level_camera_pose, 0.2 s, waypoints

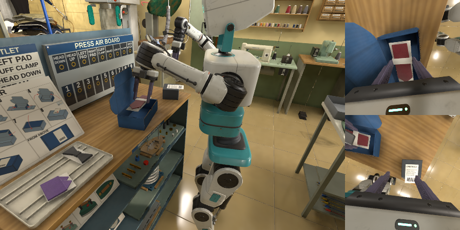R 15 304 1148, -14 99 3, 18 0 98, 90. L -161 421 921, -18 97 -18, 95 13 -27, 67. Base. Camera 525, 1 49 87, 100 -3 0
R504576537486599503518500598090 L460605480482597482595513473067 B500500500

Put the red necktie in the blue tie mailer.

L459614480482597482595513473063
